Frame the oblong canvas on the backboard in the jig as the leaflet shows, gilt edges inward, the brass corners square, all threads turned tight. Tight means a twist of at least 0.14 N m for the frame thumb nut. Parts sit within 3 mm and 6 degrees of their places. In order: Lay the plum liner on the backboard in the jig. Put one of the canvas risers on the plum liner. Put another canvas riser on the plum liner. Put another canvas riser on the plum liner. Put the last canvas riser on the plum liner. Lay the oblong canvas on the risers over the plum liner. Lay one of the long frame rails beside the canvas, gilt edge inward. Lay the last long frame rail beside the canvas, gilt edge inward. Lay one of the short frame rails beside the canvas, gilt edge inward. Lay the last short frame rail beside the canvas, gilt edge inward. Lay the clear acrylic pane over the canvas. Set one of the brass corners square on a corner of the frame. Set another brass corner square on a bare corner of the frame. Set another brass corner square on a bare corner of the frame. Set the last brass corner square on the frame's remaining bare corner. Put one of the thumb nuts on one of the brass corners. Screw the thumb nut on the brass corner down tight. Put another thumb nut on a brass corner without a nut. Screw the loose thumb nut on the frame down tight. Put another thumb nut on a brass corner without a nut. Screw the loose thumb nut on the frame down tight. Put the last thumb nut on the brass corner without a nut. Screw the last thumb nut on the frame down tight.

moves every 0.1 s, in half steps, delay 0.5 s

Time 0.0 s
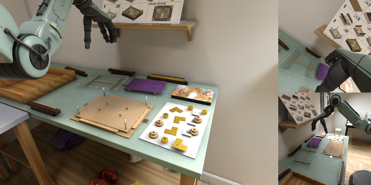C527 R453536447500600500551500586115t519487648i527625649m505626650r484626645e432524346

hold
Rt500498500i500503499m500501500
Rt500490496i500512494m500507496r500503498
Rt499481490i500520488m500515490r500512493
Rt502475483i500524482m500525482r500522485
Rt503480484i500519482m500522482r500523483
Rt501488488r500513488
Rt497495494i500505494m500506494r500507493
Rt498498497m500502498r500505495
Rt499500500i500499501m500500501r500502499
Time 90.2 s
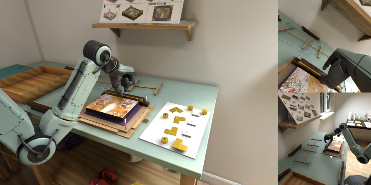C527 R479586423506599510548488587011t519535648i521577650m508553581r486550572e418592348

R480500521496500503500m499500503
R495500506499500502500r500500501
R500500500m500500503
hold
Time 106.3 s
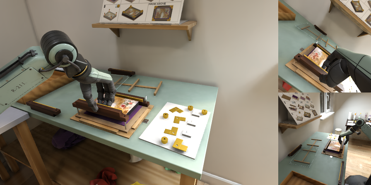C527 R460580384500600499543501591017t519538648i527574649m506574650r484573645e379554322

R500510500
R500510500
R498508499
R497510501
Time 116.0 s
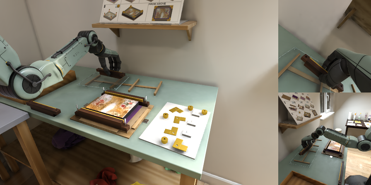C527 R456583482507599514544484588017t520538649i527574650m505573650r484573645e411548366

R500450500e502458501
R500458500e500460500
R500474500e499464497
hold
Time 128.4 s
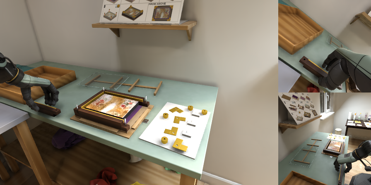C527 R391594409500600500544500590036t519529649i527584650m505584650r484585646e394541295

Rt500506500i500495500m500496500r500494500
Rt500506500i500495500m500496500
Rt500505500i500495500m500496500r500494500
Rt500504500i500495500m500496500r500494500
Rt500505500i500495500m500496500r500494500
Rt500500499i500494500m500496500r500499500
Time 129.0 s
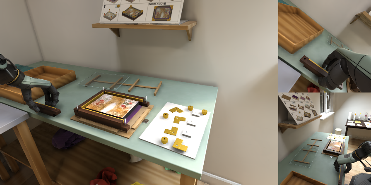C527 R391594409500600500544500590032t519531649i527582650m505582650r484582646e394541295

Rt500500499i500500499m500496500
Rm500495500
Ri500498500m500501500r500499500
Rt501509498i500493499m500499499r500498499
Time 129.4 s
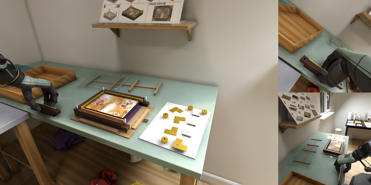C527 R391594409500600500544500590020t519537649i527576650m505577650r483575646e394541295

Rt502516496i500489498m500497498r500497499
Rt502520494i500488496m500495498r501497499
hold
R500488500m500495498
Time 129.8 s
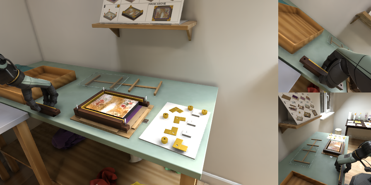C527 R391594409500600500544500590020t519535649i527575649m505573650r483575646e394541295

R500470500
R514452498500494500500i499488496
R541440494500482500500
R564446489500474500500
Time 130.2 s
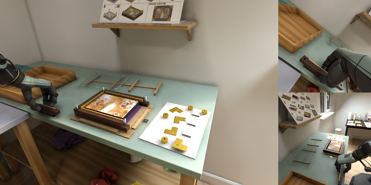C527 R391594409500600500544500590017t520537648i528573650m505573649r484573645e394541295

R572462489500468500500
R575476489498466499500
R580482489499468497500
R580484489501468498500
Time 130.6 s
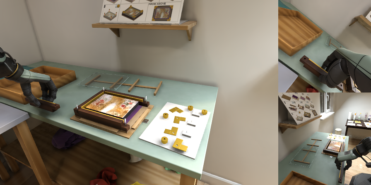C527 R393586409500600500541500591017t520537648i527573650m505573649r484573645e394541295

R581486487500466500500
R585486487498464499500
R589486487499462497500
R594484487499460497500
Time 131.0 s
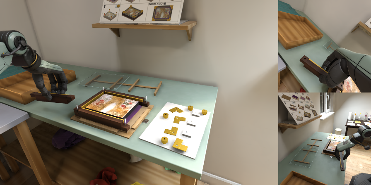C527 R412578406500600500514500599017t520537648i527573650m505573649r484573645e393541294

R597484486498458499500
R599484485498458499500
R601484486498458499500
R601484486498456499500
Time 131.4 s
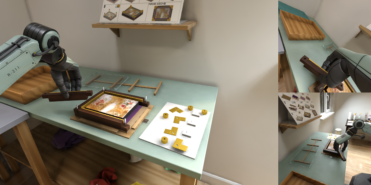C527 R428575403500600500490500600017t520537648i527573650m505573649r484573645e395541299

R599484485498456499500
R599484485499458497500
R598486484503458495500
R596492483511458487500
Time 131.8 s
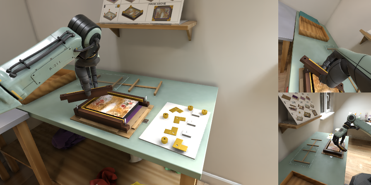C527 R450572399500600501459499591017t520537648i527573650m505573649r484573645e408539311

R589502482517460484500
R569520488507470490500
R550532494495478497500
R541538498488482501500
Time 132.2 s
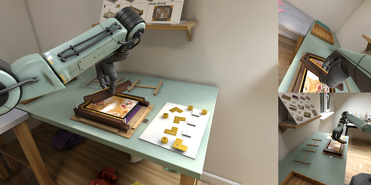C527 R472568396501600502431499572017t520537648i527573650m505573649r484573645e428531323

R530540499487488504500
R515540501485496508500
R504526500489500504500
R498508499496500500500
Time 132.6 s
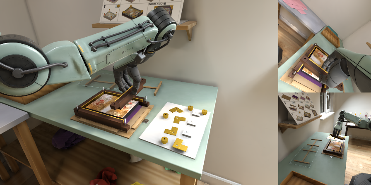C527 R491572392505599509413500550017t520537648i527573650m505573649r484573645e445520330

Rt500518495i500487496r499499500
hold
hold
Rr500497499
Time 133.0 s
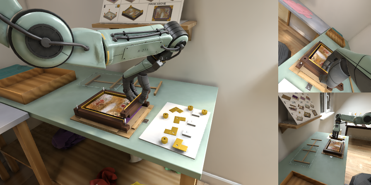C527 R495580392500600500411500545017t520537648i527573650m505573649r484573645e454511336

hold
hold
R500500500502500501500
R500504500503498504500
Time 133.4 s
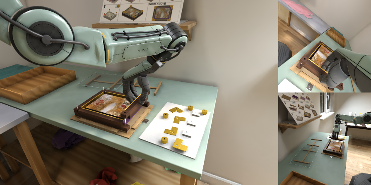C527 R495580392500600499411501545017t519537648i528572650m505573649r483573646e454511336

R498506499502498505500
R498508499
R500510500498500499500
R500510500
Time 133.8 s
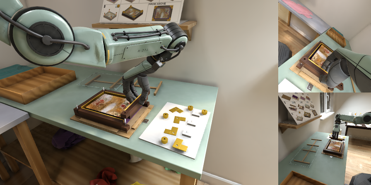C527 R495581392500600500411500545017t519537649i528572650m505573649r483573645e454511336

R500510500501500498500
R499510497506500496500
R499510497506500496500
R498510499504500497500
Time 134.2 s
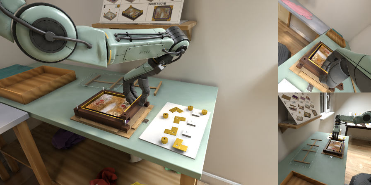C527 R495583392498600500410498544017t519537649i528572650m505573649r483573645e455510336

R500508500
R500506500497500501500
R502504501496500503500
R502504501496500503500
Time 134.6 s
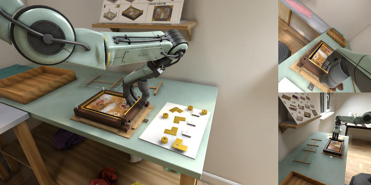C527 R495585392500600503410499544017t519537649i528572650m505573649r483573645e454511336

R500502500495500502500
R500500500497500501500
R502502501i499487495m501496499
hold
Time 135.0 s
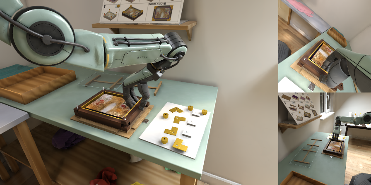C527 R495587392500600502410499544017t519537649i528572650m505573649r483573645e454511335

hold
hold
Rt500511497i499492497m500498499r500499500
Rt500502500i500499500m500499500r500499500
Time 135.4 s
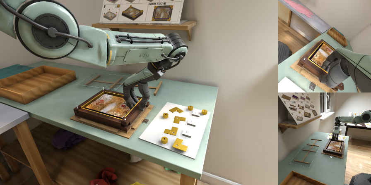C527 R495587392498600500410498544017t519537649i528572650m505573649r483573645e456508337

Rt500499500i500501500m500501500r500501500
hold
Rt500499500m500501500r500501500
Ri500501500m500501500r500501500
Rt500497500i500503500m500504500r500504500
Rm500503500
Rt500499500i500502500
Ri500502500r500502500
R498492499t500501500
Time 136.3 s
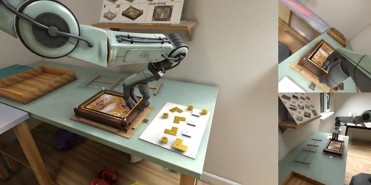C527 R495587392498600500410499544021t519535649i528575650m506575650r483574646e456508337

R498474499501500498500r501501500
R498464499m499501500
R498464499
R500474500498500499500
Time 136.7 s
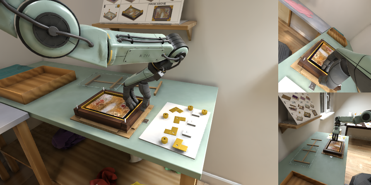C527 R495587392498600500410499544026t519533649i528577650m506578650r483578646e457508337

R500488500
R500498500500500500500
hold
hold
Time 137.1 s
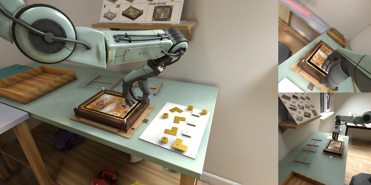C527 R495581392500600501410499544026t519533649i528579650m505578650r484579646e454511336

Rt499508500i499504499m501504499r499496501
Rt500514498i499509502m501506501r499492497
Rt501515497i499509501m501507501r499492497
Rt503516496i500509501m500507501r500492497
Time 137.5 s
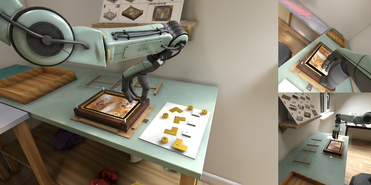C527 R495579392500600500410500544026t519533649i528579650m505579650r484579646e454512336

Rt503514496i500507500m500506500r501492497
Rt502512496i500508500m500506500r501493497
Ri500508500m500507500r501493496
Rt501504499i500507500m500507501r501493496
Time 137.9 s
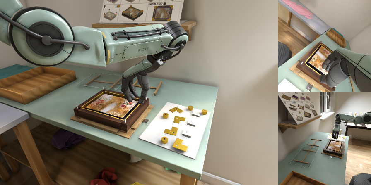C527 R495579392500600500410500544022t519543648i527585651m506584650r483573644e454511336

Ri500507500m500507501r501493496
Ri500507499m500507500r501493496
Ri500506499m500506499r501493496
Ri500506499m500505499r501493495
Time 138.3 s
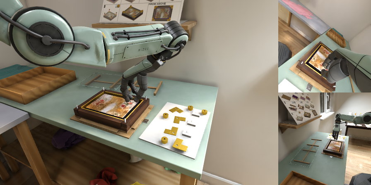C527 R495579392500600500410500544014t522559644i527594651m506591651r484565641e454511336

Ri500505499m499509499r502489491
Rr501489491
Rr501490490
Rr501491490
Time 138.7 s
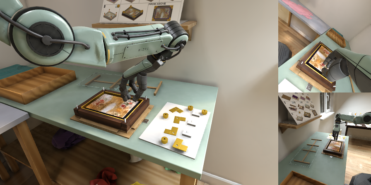C527 R495579392500600500410500544020t523562643i527603651m506600651r485556636e454511336

Rr501492489
Rr501492489
Rr501493489
Rr501495491
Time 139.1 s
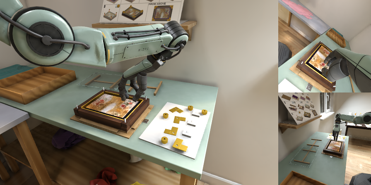C527 R495579392500600500410500544028t523563643i527610650m505610650r487542625e454511336

Rr501498493 B497500495
Rr500500495 B493500486
Rr500500495 B489500476
Rr500501496 B485500467
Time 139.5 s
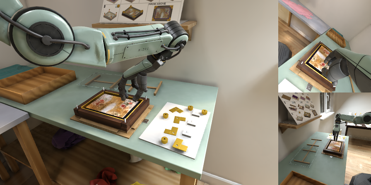C527 R495579392500600500410500544029t523563643i527610650m505611650r488531611e454511336

R502498496r500501496 B481501459
Rr500501496 B477501452
Rr500501496 B474501448
Rr500501496 B473501444
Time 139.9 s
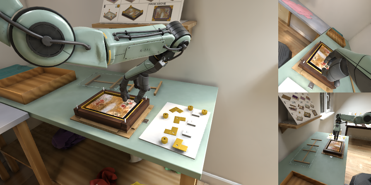C527 R497579389500600500411500546029t523563643i527610650m505611650r489528602e455511333

Rr500501496 B472501439
R501500498r500501496 B471502438
Rr500502496 B471502438
Rr500502496 B473501442
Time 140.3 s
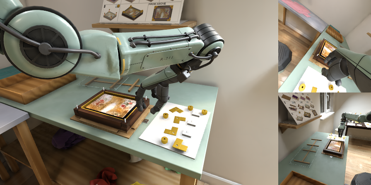C527 R515579363500600500419500558029t523563643i527610650m505611650r489529595e466511312

Rr500502496 B475501446
Rr499502496 B477501449
R498500504r499502496 B480501456
Rr499502496 B484501465
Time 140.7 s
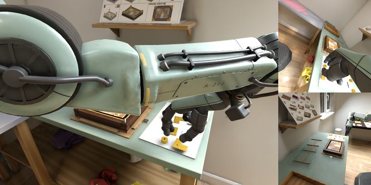C527 R530579332500600500430500571029t523563643i527610650m505611650r489530591e473511292

Rr500502496 B488501474
R498500504r500502497 B493500483
R497500505r500503497 B498500492
Rr500503497 B503500493
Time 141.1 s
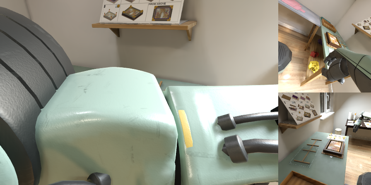C527 R540579297500600500443500582029t523563643i527610650m505611650r489533585e477511268

Rr500503497 B510500485
R502500501r500503497 B518500474
R503500499r499503497 B525500464
Rr499503497 B531499455
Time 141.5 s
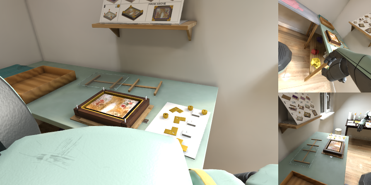C527 R542579280500600501450499586029t523563643i527610650m505611650r488536580e477511257

R502502501r499503497 B537498447
Rr500503497 B541498443
B543498440
R500500500 B545497436
